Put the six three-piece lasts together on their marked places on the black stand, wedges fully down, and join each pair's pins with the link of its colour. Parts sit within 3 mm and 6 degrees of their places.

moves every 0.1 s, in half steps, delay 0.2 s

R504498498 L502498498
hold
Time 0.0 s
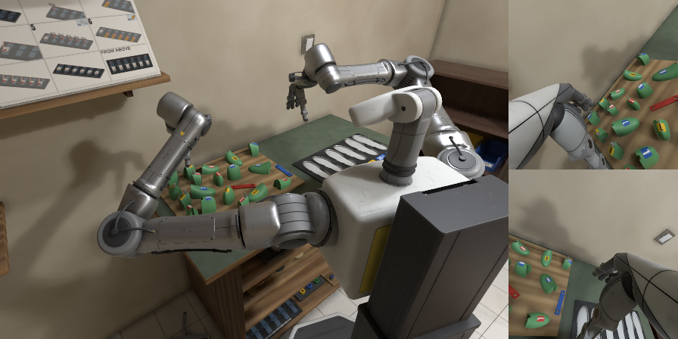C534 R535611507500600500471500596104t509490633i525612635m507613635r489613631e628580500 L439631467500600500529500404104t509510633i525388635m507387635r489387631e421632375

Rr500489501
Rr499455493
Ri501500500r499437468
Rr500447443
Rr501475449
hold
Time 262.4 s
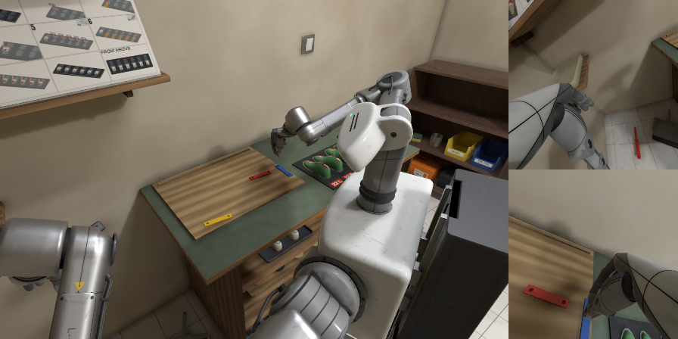C534 R521667526491600498464499593000t519544620i520557621m507548569r489547561e618592504 L401630338500600500584500446104t509510633i525388635m507387635r489387631e447632256

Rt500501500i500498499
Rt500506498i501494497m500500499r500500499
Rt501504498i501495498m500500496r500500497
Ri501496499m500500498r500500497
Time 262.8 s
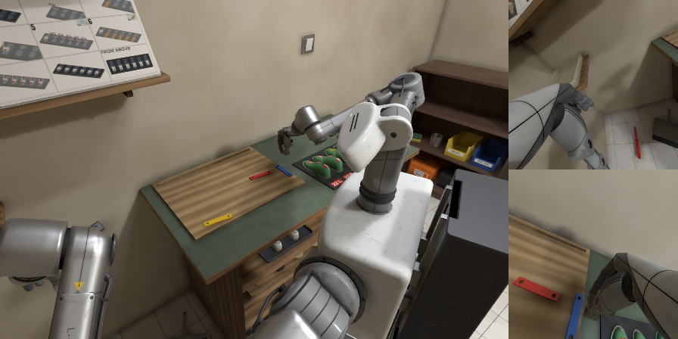C534 R525667527490599498462498592000t518543623i519557624m507547580r489543571e627593500 L400631338500600500584500446104t509510633i525388635m507387635r489387631e447632257

R500488498t500501499i500500499m500500499
R496476498t499492500i499509500m500500502r500500501
R473474488502496498500t498485500i498516499m500500502r500500503
R444482474504492494500t498484500i498516500m500500502
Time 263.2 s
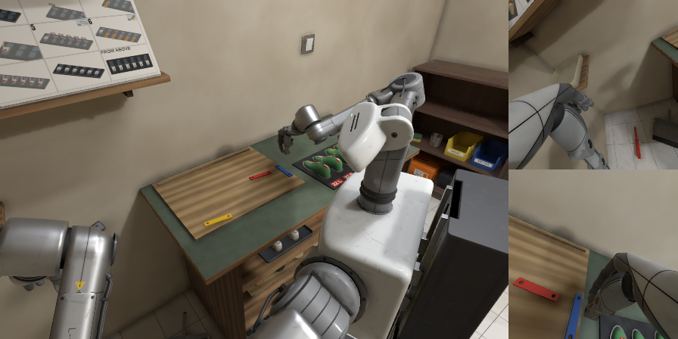C534 R525665527489599498462498592000t519544622i520557624m507547577r489543568e627593500 L401630338500600500584500446104t509510633i525388635m507387635r489387631e447631257

R413500462505488490500m500500502
R395520457505486490500
R407550462505488492500
R438584472506492494500e398522533
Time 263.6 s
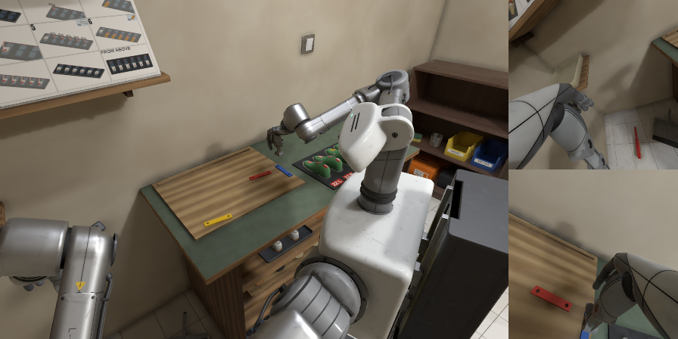C534 R512664522495600500456498590016t516528622i518574624m507547580r489543571e617591505 L401630338500600500584500446104t509510633i525388635m507387635r489387631e447631257

R471586484e433526523
R491566493e461522513
R502536498e484516507
hold
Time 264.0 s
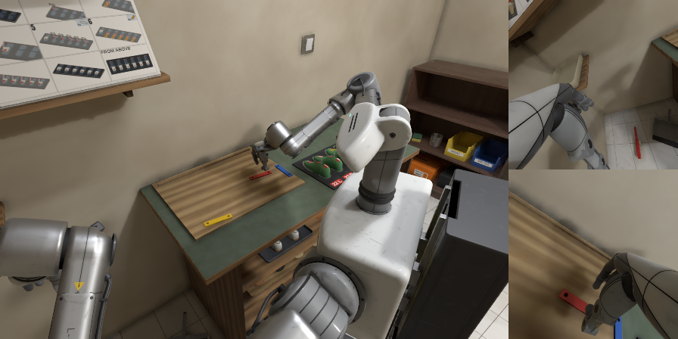C534 R500679517499600503451497587017t516527622i518574624m507547580r489543571e596595512 L401631338500600500584500446104t509510633i525388635m507387635r489387631e447632256

hold
hold
R502516500
R502534500
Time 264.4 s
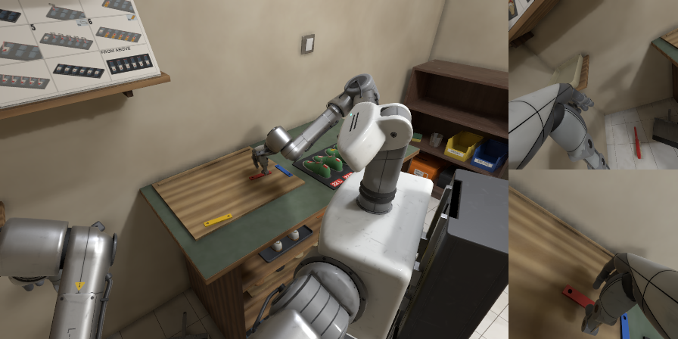C534 R500682517498600503451497587017t516527622i518574624m507547580r489543571e594597513 L401631338500600500584500446104t509510633i525388635m507387635r489387631e447631256

R500536500
R500526500
R502512500
hold
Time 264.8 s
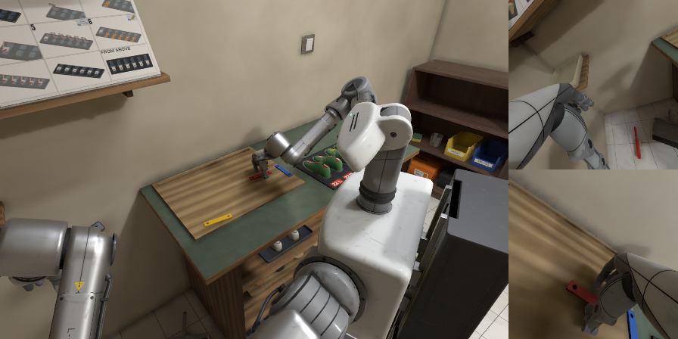C534 R500688517498600503451497587017t516527622i518574624m507547580r489543571e592600514 L401631338500600500584500446104t509510633i525388635m507387635r489387631e447631256

hold
Rt500503500i500497500
Rt501505500i501495500
hold
Rt501505500i501495500
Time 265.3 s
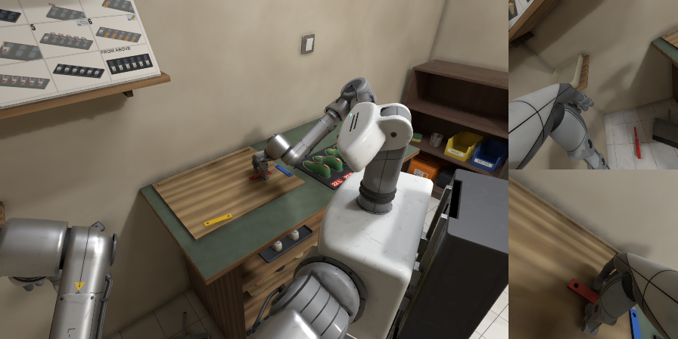C534 R500689517498600503451497587017t516527622i518574624m507547580r489543571e592600514 L401631338500600500584500446104t509510633i525388635m507387635r489387631e447631256

Rt501504500i500495500
Rt501504500i500495500
Rt501504500i500495500
Rt500502500i500498499
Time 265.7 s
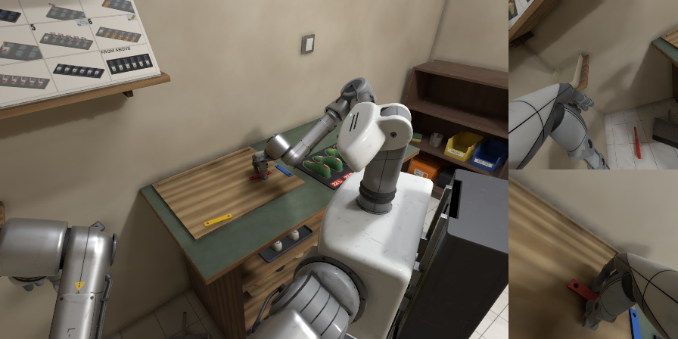C534 R500689517498600503451497587007t517533622i519567624m507547580r489543571e592600514 L401631338500600500584500446104t509510633i525388635m507387635r489387631e447631256

Rt500504498i501496497m500500498r500500498
Rt500504498m500500497r500500497
R502496498t500506498i501494498m500500496r500500497
R502490498t500506499i500495499m500500497r500500497
R502476500t500506499m500500497r500501497
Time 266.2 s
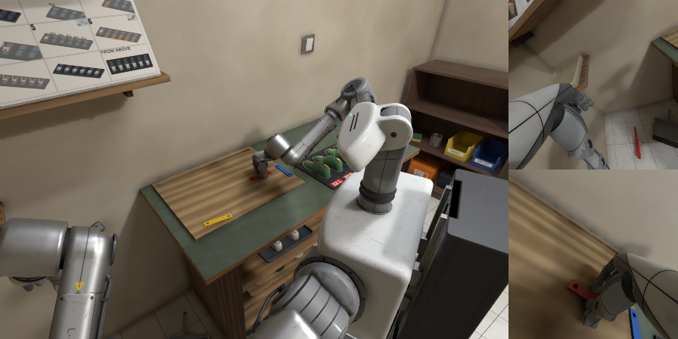C534 R500689517498600503451497587005t517535622i519565623m507547578r489543569e592600514 L401631338500600500584500446104t509510633i525388635m507387635r489387631e447631256

R502456500t500507498i501494498m500500497
R519434509500498502500
R550414523498498502500t500508498i501492497m500500497r500501498
R587416538496496506500t501509497i502491496m500500497r500501497
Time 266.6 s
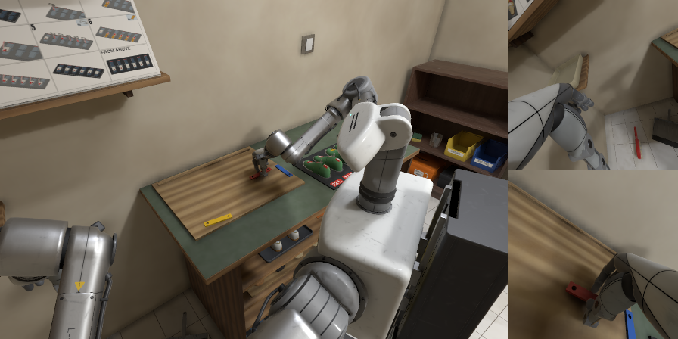C534 R500684517498600503451497587004t517535622i518565624m507547574r489544566e594598513 L401631338500600500584500446104t509510633i525388635m507387635r489387631e447631256

R618436550495494508500t501510497i502490496
R640464550495494508500t501510496i502489495m500501498r500501497
R649482542493494509500t501510496m500501498
R652494527495494510500t501510497m500501498e643508394 L500500500
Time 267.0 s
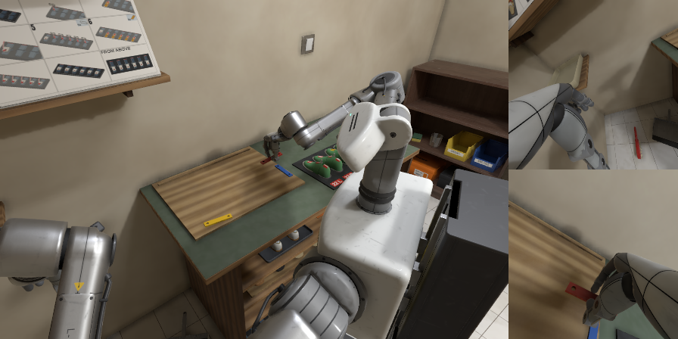C534 R515669524494600501449496586004t517536622i519565624m507547571r489545563e618593505 L401631338500600500584500446104t509510633i525388635m507387635r489387631e447631256

R655498513495494510500t501510497m500501498e630514383
R652500501493496509500t501510497e612508378
R650502493493496509500t501511496r500501499
R624504489496496506500t501511496
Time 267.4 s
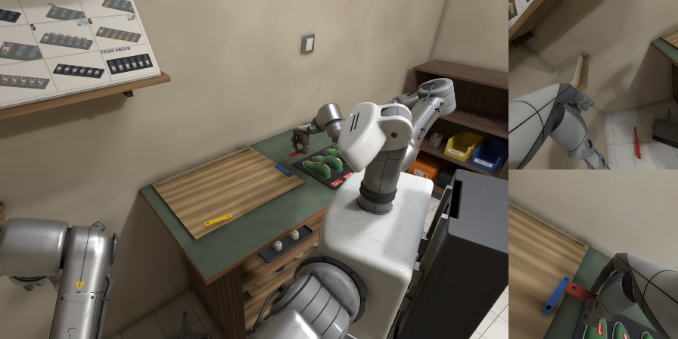C534 R546667530487599496445496584005t517536623i519565624m507548569r489546561e649594483 L401631338500600500584500446104t509510633i525388635m507387635r489387631e447632257

R588506490498496504500t501511496
R548506495t501511496
R520502499t501511496
Rt501511496
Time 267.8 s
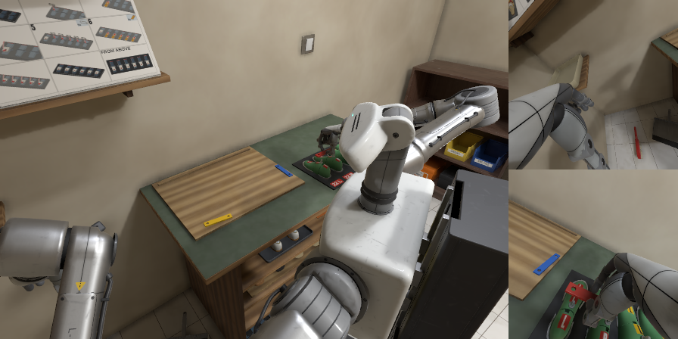C534 R572667528482598493443495582005t517535623i519565624m507549568r489547560e663591461 L401630338500600500584500446104t509510633i525388635m507387635r489387631e447632257

Rt501511496
Rt501511496
Rt501511496
Rt501511496
R500500498498500500500t501511496
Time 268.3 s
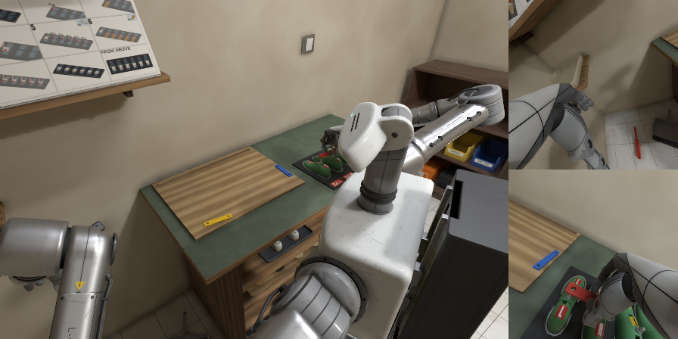C534 R574668528482598493443496582005t517535623i519565624m507549568r489547560e663590459 L401631338500600500584500446104t509510633i525388635m507387635r489387631e447632257

R500500496t501511496
Rt501511496
Rt501511496
Rt501511496
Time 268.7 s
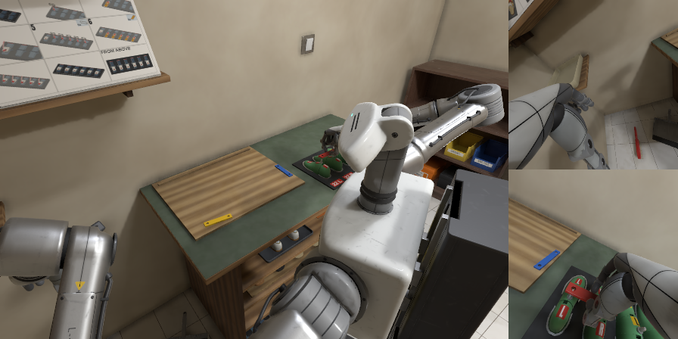C534 R574668528482598492443497582005t517535623i519565624m507549568r489547560e663590459 L401631338500600500584500446104t509510633i525388635m507387635r489387631e447632257

R502500500502500500500t501511496
R502508500506500500500t501511496
R502516500508500499500t501511496
R500516500506500500500t501511496
R500514500t501511496
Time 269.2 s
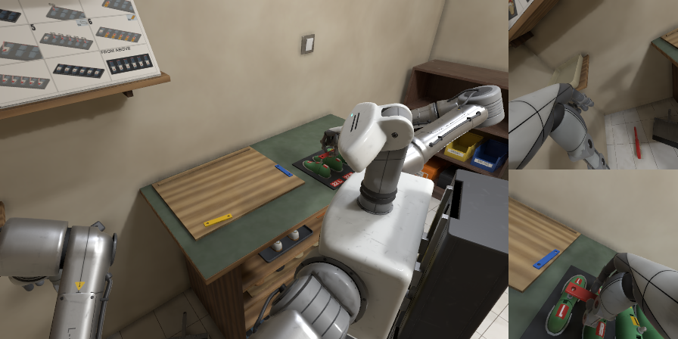C534 R574669528483598494443495582005t517535623i519565624m507549568r489547560e663591459 L401631338500600500584500446104t509510633i525388635m507387635r489387631e447632257

R502512500t500511496
R502512498t500511496
R502512498t500511496e496498506
R502510498t500511496e493492509
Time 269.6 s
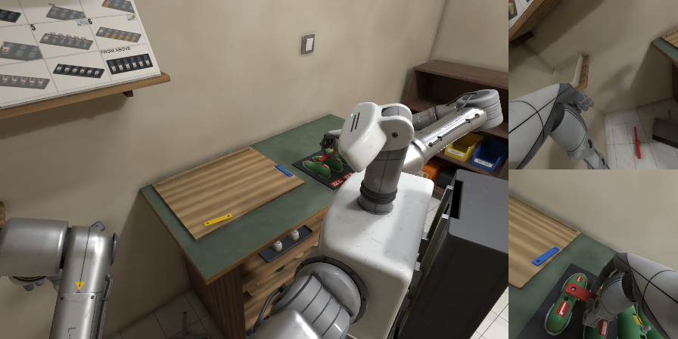C534 R574672528483598496443493582005t517535623i519565624m507549568r489547560e664594460 L401631338500600500584500446104t509510633i525388635m507387635r489387631e447632257

R502508500t500511496e493490509
R502506500t500511496e494494506
Rt500511496e496496504
R502500498t500511496
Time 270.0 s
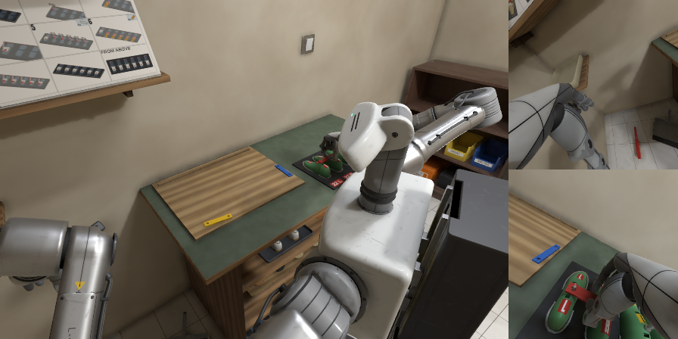C534 R574675528483598496443493582005t517535623i519565624m507549568r489547560e663593461 L401631338500600500584500446104t509510633i525388635m507387635r489387631e447631257

Rt500511496
Rt500511496
Rt500508497i501492496
Rt500503499i500497499
Rt500499500i500501500e496492502
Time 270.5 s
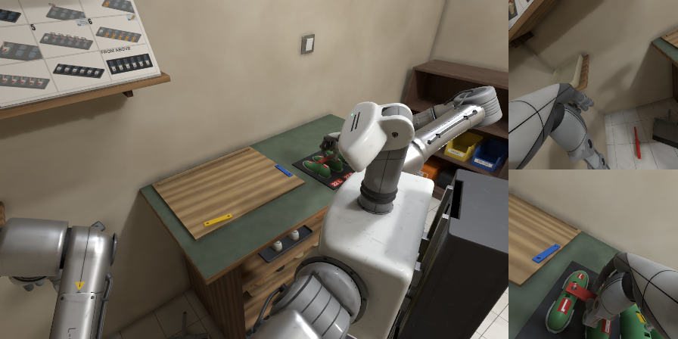C534 R574675528483598496443493582005t517536622i519565624m507549568r489547560e663592461 L401631338500600500584500446104t509510633i525388635m507387635r489387631e447631257

hold
R502496500t500498500i500502500e490484505
R500480498
R496466498500498500500t499497500i499504500m500499504r500498503
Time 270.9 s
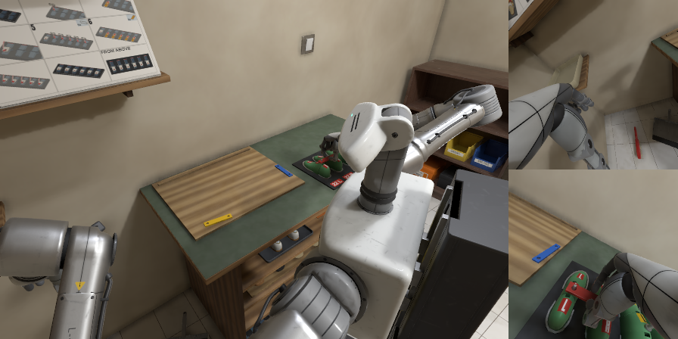C534 R574675528483598496443493582006t517535622i518566624m507549568r489547560e662591462 L401631338500600500584500446104t509510633i525388635m507387635r489387631e447632257

R476468496500488500500t499494500i499506500m500499506r500497507
R447482492502472498500t499493500i499507500m500500506r500497507
R409490488502452496500t499495500m499500507r500499507
R381494484502438496500i500503499m499500506e422470592
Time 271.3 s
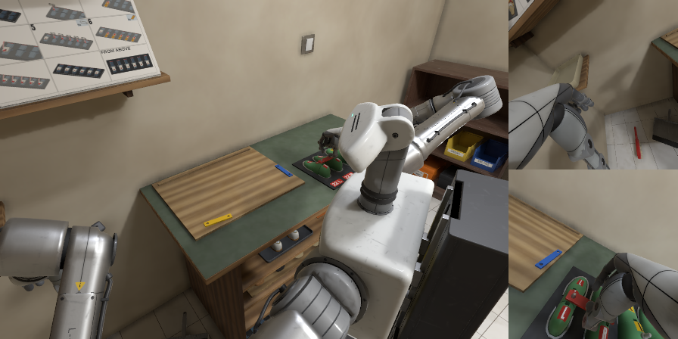C534 R571670528483598495438493578013t516530622i518571624m507548572r489544565e660585462 L401631338500600500584500446104t509510633i525388635m507387635r489387631e447632257

R360498478502428498500m500499505r500500503e417506606
R354498470504422500500e425544608
R357496462504418500500
R359494456504416500500r500500501
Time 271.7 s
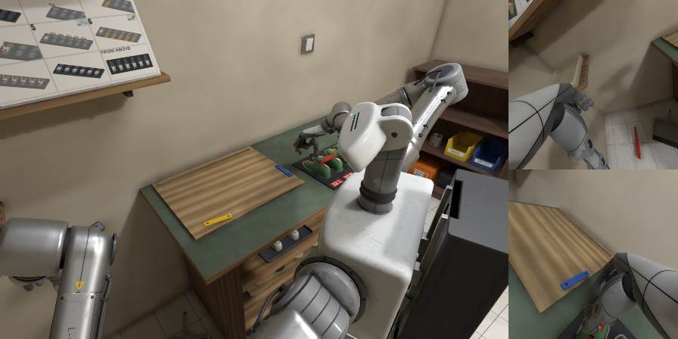C534 R545669524490599490410495543018t516527622i517575623m507547579r489544570e645581479 L401631338500600500584500446104t509510633i525388635m507387635r489387631e447631257

R366494449504418500500
R372496445504418500500
R379496436504418500500
R387498430504418502500
